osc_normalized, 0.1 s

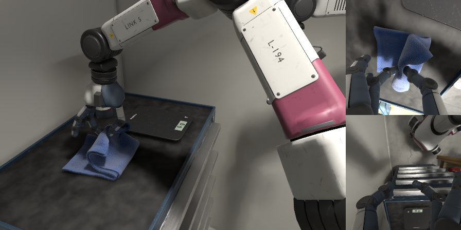R 489 -50 1114, 0 0 -100, -73 68 0, 40, tips 0 -30 145, 23 102 129, 0 28 146, -23 102 129. L 576 442 1052, 4 8 -100, -51 -86 -9, 6, tips 0 7 145, 23 -78 145, 0 -16 146, -23 -77 145. Camera -31 522 1425, 80 -36 -48, -41 -91 0

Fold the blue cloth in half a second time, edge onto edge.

[0.000, 0.000, 0.000, 0.000, 0.000, 0.000, 0.36, 0.000, 0.000, 0.000, 0.000, 0.000, 0.000, 0.000, 0.000, 0.000, 0.000, 0.000, 0.000, 0.028, 0.032, -0.073, 0.000, 0.000, 0.000, 1.00, 0.000, 0.000, 0.000, 0.000, 0.000, 0.000, 0.000, 0.000, 0.000, 0.000, 0.000, 0.000]
